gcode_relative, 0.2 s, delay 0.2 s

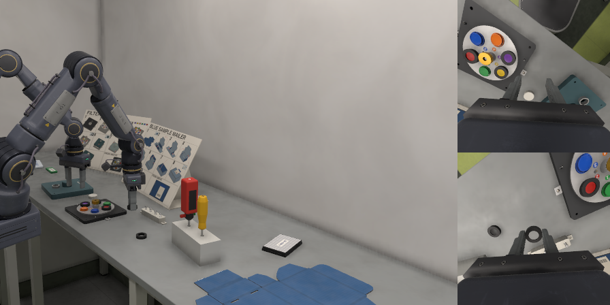R 437 -314 73, 0 0 -100, 60 80 0, 34. L 444 -7 86, 0 0 -100, -22 98 0, 51. Base. Camera -678 -1422 651, 82 52 -24, 55 -84 4

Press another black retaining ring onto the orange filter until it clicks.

T1 G91 G1 X-9.6 Y46.4 Z0.0 A0.1 B-0.2 C-2.4 S24.5
T2 G91 G1 X12.3 Y47.3 Z-1.3 A-0.1 B0.0 C-1.3 S51.2
